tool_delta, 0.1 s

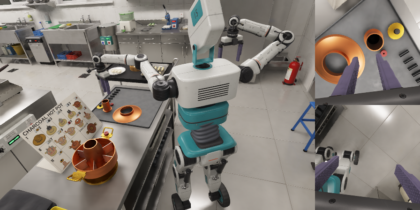R 451 530 1243, 0 100 0, 97 0 24, 128. L -433 682 1208, 1 100 -2, -70 2 71, 39. Base. Camera 859, -5 57 82, 100 8 0

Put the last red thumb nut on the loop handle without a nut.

R500500500500500500500 L480532547498499484500 B500500500
